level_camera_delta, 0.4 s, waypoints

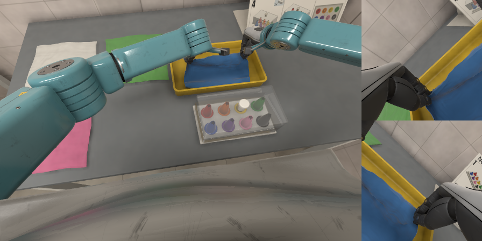R 230 478 477, -1 100 7, -12 -7 99, 0, tips 14 42 125, 21 47 124, 6 51 126. L 30 478 457, -2 100 8, 14 8 -99, 0, tips 16 -38 125, 22 -50 125, 5 -44 124. Base. Head -9 66. Camera 547, 0 91 41, 100 0 0

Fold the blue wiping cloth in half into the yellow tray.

R499474506504500501500t506533483i497481490m499488493 L499473504503500500501t503466483i496523488m500509495 B500500500 E500500
